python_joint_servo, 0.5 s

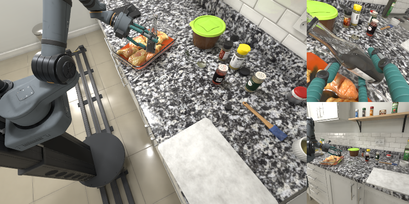R joints -18 -34 45 107 -97 81 -112, 632 165 124, 67 -59 -44, -6 -64 77, 64. Torso joints 796. Camera 385 -438 647, 16 48 -86, 91 -42 -6
arm.servo_j([-0.321, -0.594, 0.778, 1.876, -1.693, 1.420, -1.957])
arm.gripper.move(0.064)
torso.move(0.796)

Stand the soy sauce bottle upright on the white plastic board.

arm.servo_j([-0.071, -0.811, 0.680, 2.040, -1.880, 1.297, -1.431])
arm.gripper.move(0.054)
